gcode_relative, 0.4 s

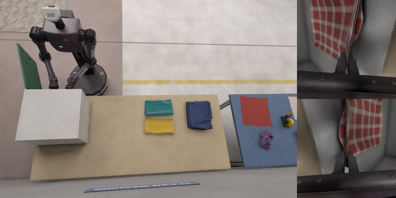R 599 -119 857, 71 6 -70, 70 0 71, 8. L 615 4 856, 71 -5 -70, -71 0 -71, 5. Base. Camera 1156 575 2686, -33 11 -94, 3 99 10

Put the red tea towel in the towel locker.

T1 G91 G1 X0.3 Y0.2 Z-0.3 A-0.2 B0.2 C0.0 S7.1
T2 G91 G1 X0.5 Y0.0 Z-0.4 A0.0 B0.0 C0.0 S1.9
